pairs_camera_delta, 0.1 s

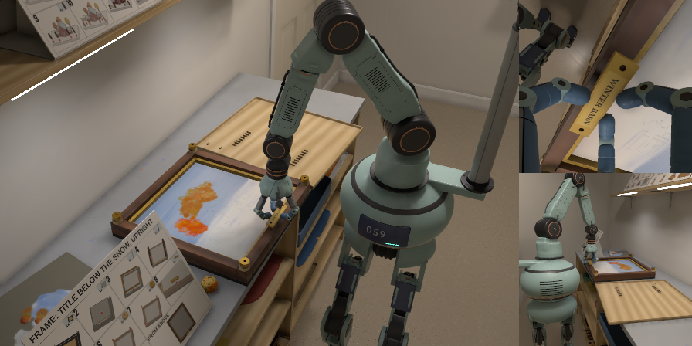R 44 123 1605, -2 81 59, -90 -27 35, 28, tips 0 -25 132, 17 11 131, -17 11 131. Base. Camera 1110, 1 -81 -59

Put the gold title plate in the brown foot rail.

position x=+0 y=+7 z=+5 rotation rx=-0.1 ry=-0.2 rz=+0.2 grip=-15 thumb thumb_x=+0 thumb_y=+3 thumb_z=-2 index index_x=-2 index_y=-3 index_z=-1 middle middle_x=+2 middle_y=-3 middle_z=-1 | base forward=+0 left=+0 turn_left=+0.0
